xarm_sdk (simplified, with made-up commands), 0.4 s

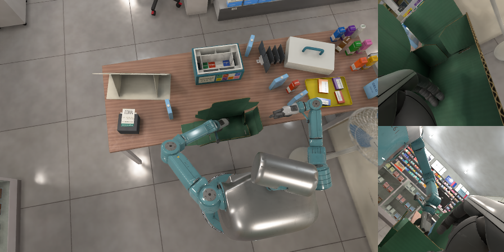R 436 -242 945, 3 65 -76, 2 76 65, 20, tips 15 22 124, 15 71 125, 6 43 74. L 468 41 796, 0 -1 -100, -46 89 -1, 70, tips 16 0 124, 21 -86 125, 4 -84 124. Base. Camera 71 331 2278, 29 -6 -96, -19 -98 0
right.set_servo_cartesian([436.2, -241.6, 944.7, 139.6, 0.4, 178.0])
right.set_gripper_position(178)
right.move_thumb(15.3, 22.3, 124.3)
right.move_index(15.2, 71.4, 125.2)
right.move_middle(6.3, 43.4, 74.5)
left.set_servo_cartesian([467.8, 41.3, 796.3, -179.5, -0.1, -152.6])
left.set_gripper_position(620)
left.move_thumb(15.5, -0.2, 124.1)
left.move_index(20.9, -85.8, 124.9)
left.move_middle(4.2, -84.4, 124.4)
base.move(0.0, 0.0, 0.0)

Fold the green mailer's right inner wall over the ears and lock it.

right.set_servo_cartesian([438.5, -239.8, 935.3, 139.9, 0.2, 177.9])
right.set_gripper_position(183)
right.move_thumb(15.3, 22.2, 124.2)
right.move_index(14.7, 71.0, 125.6)
right.move_middle(6.3, 43.5, 74.9)
left.set_servo_cartesian([465.4, 45.0, 777.6, -180.1, -0.2, -152.6])
left.set_gripper_position(606)
left.move_thumb(15.4, -5.2, 124.8)
left.move_index(20.9, -88.0, 125.2)
left.move_middle(4.1, -88.4, 125.0)
